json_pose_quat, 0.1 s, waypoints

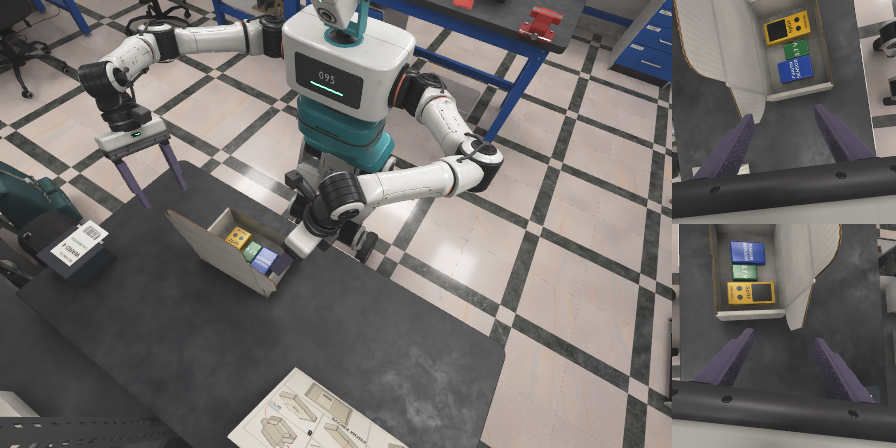R 598 -182 206, 23 37 -90, 96 -21 16, 83. L 573 167 207, 14 -34 -93, -99 4 -16, 83. Base. Camera 809 375 847, -48 -22 -85, -50 86 6
{"right": {"position": [0.598, -0.182, 0.206], "rotation": [0.068, -0.747, -0.627, -0.212], "gripper": 0.083}, "left": {"position": [0.573, 0.167, 0.207], "rotation": [0.067, 0.671, -0.717, 0.176], "gripper": 0.083}, "base": [0.000, 0.000, 0.000]}

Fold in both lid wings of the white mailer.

{"right": {"position": [0.601, -0.176, 0.207], "rotation": [0.067, -0.751, -0.620, -0.215]}, "left": {"position": [0.616, 0.181, 0.210], "rotation": [0.073, 0.667, -0.717, 0.191]}}
